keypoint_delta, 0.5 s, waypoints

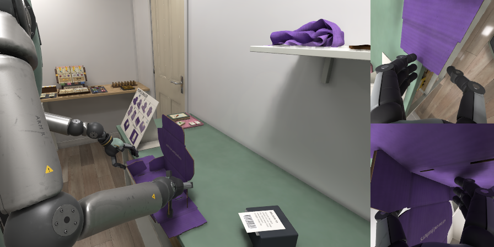R -39 548 738, 14 55 82, -99 15 7, 89, tips 0 -55 145, 23 53 146, 0 52 147, -23 53 147. L -288 579 994, 51 82 28, -57 56 -60, 63, tips 0 41 145, 23 -40 147, 0 -40 146, -23 -40 147. Base. Camera 591, 0 36 93, 100 1 0

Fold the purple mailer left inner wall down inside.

R497512502502496498513504500t500502500i500495502m500500500r500500500 L525481517492509486508492511t500508500i500493500m500493500r500493500 B500500500
